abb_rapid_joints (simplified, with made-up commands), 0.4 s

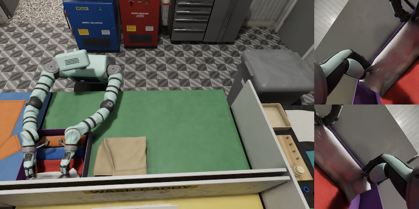R joints 110 32 -42 41 50 -51 37, 902 -108 900, 52 4 -86, 84 17 51, 0, tips 13 35 103, 18 47 104, 4 47 104. L joints 112 25 -41 42 38 -61 55, 890 64 901, 52 3 -86, -86 7 -51, 1, tips 14 -34 103, 18 -47 104, 4 -49 105. Torso joints 42. Base. Camera 1174 492 1953, -58 4 -81, -1 100 5
T_ROB_R: MoveAbsJ [110.4,31.6,-41.8,40.9,50.1,-51.3,37.3], v10, fine, tool0;
T_ROB_R: g_MoveTo 0.0;
T_ROB_R: Set_thumb [13.3,35.0,102.6];
T_ROB_R: Set_index [18.0,46.6,104.4];
T_ROB_R: Set_middle [3.6,47.2,104.1];
T_ROB_L: MoveAbsJ [111.8,25.0,-41.3,41.5,37.6,-61.0,54.6], v10, fine, tool0;
T_ROB_L: g_MoveTo 1.4;
T_ROB_L: Set_thumb [13.8,-33.9,103.0];
T_ROB_L: Set_index [17.8,-46.7,104.3];
T_ROB_L: Set_middle [3.6,-49.0,104.6];
Set_torso [41.9];
Set_base [0.0,0.0,0.0];

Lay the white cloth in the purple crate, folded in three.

T_ROB_R: MoveAbsJ [108.7,33.6,-40.4,47.2,54.0,-60.4,40.5], v80, fine, tool0;
T_ROB_R: Set_thumb [13.9,40.0,100.7];
T_ROB_R: Set_index [17.7,42.8,103.1];
T_ROB_R: Set_middle [3.6,46.5,103.9];
T_ROB_L: MoveAbsJ [109.9,26.2,-39.1,47.6,42.2,-69.9,55.9], v80, fine, tool0;
T_ROB_L: g_MoveTo 0.0;
T_ROB_L: Set_thumb [13.7,-39.7,101.0];
T_ROB_L: Set_index [17.5,-41.9,102.4];
T_ROB_L: Set_middle [3.7,-47.1,103.8];
Set_base [0.1,-0.1,0.0];
